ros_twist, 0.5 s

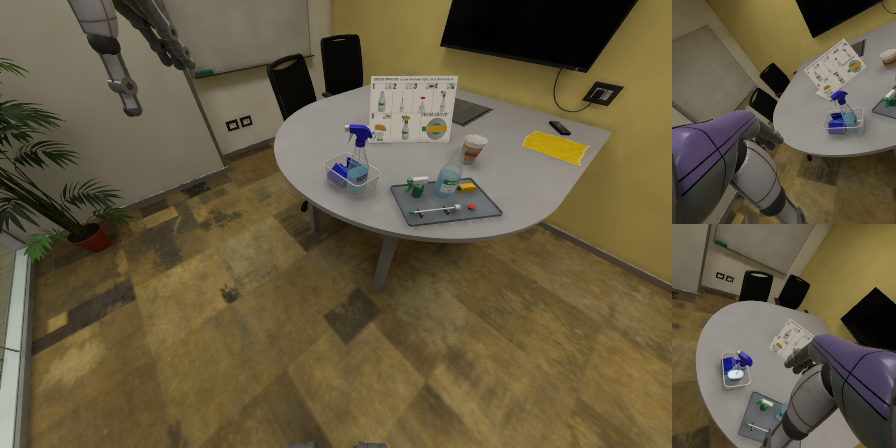R 560 -156 638, 0 0 -100, 100 0 0, 96, tips 15 -12 123, 21 106 124, 4 106 125, -13 107 122. L 473 218 503, 14 -3 -99, -98 12 -14, 96, tips 15 12 123, 21 -106 124, 4 -106 125, -13 -107 122. Base. Head 0 48. Camera 155 0 589, 67 0 -74, 0 -100 0

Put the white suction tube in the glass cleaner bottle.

right_twist: {linear: {x: 0.000, y: 0.000, z: 0.000}, angular: {x: 0.00, y: 0.00, z: 0.00}}
right_gripper: {position: 0.096}
right_thumb: {thumb_x: 0.000, thumb_y: 0.000, thumb_z: 0.000}
right_index: {index_x: 0.000, index_y: 0.000, index_z: 0.000}
right_middle: {middle_x: 0.000, middle_y: 0.000, middle_z: 0.000}
right_ring: {ring_x: 0.000, ring_y: 0.000, ring_z: 0.000}
left_twist: {linear: {x: 0.070, y: -0.011, z: -0.212}, angular: {x: -0.06, y: -0.37, z: -0.29}}
left_gripper: {position: 0.096}
left_thumb: {thumb_x: 0.000, thumb_y: 0.000, thumb_z: 0.000}
left_index: {index_x: 0.000, index_y: 0.000, index_z: 0.000}
left_middle: {middle_x: 0.000, middle_y: 0.000, middle_z: 0.000}
left_ring: {ring_x: 0.000, ring_y: 0.000, ring_z: 0.000}
cmd_vel: {linear: {x: 0.000, y: 0.000}, angular: {z: 0.000}}
head: {pan: 0.00, tilt: 0.00}
